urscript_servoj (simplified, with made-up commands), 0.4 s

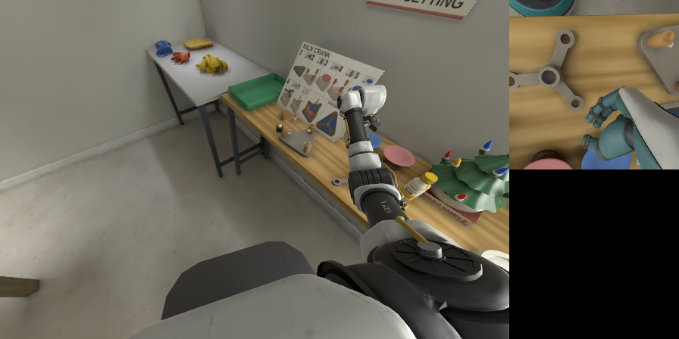R joints 41 37 63 16 -107 -87, 433 -607 105, -27 -70 -66, 29 59 -75, 17, tips 15 31 124, 24 63 125, 6 63 126, -10 40 66, -21 39 60. Torso joints 441. Base. Camera 65 -26 615, 59 -16 -79, -27 -96 0
servoj([0.7210, 0.6396, 1.1032, 0.2721, -1.8602, -1.5142])
rq_move(210)
set_thumb([0.015, 0.031, 0.124])
set_index([0.024, 0.063, 0.125])
set_middle([0.006, 0.063, 0.126])
set_ring([-0.010, 0.040, 0.066])
set_little([-0.021, 0.039, 0.060])
set_torso([0.441])
set_base([0.000, 0.000, 0.0000])

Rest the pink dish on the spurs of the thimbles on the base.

servoj([0.5074, 0.7137, 1.2466, 0.1954, -1.7314, -1.7062])
set_index([0.024, 0.063, 0.126])
set_ring([-0.010, 0.040, 0.067])
set_base([0.000, 0.000, 0.0001])
